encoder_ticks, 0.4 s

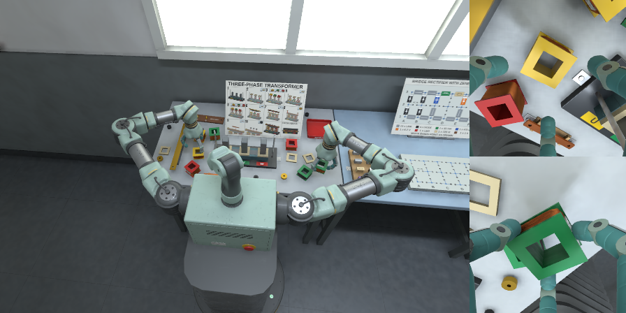R joints 101 70 -106 117 -120 100 7, 407 -372 89, 0 0 -100, -99 -16 -1, 59, tips 0 -38 146, 29 17 146, -35 21 146. L joints 97 49 -101 107 -118 99 8, 478 252 91, 0 0 -100, 94 -34 0, 86, tips 0 51 147, 44 -26 147, -44 -25 147. Torso joints 312. Base. Camera -364 -79 1175, 58 9 -81, 11 -99 -3
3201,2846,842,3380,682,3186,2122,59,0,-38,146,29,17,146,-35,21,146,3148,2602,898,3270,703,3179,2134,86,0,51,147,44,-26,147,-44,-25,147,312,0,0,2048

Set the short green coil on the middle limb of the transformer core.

3217,2681,923,3452,716,3252,2557,44,0,-24,143,17,11,141,-18,6,140,3150,2603,898,3270,704,3180,2134,86,0,51,147,44,-26,147,-44,-25,147,311,0,0,2048
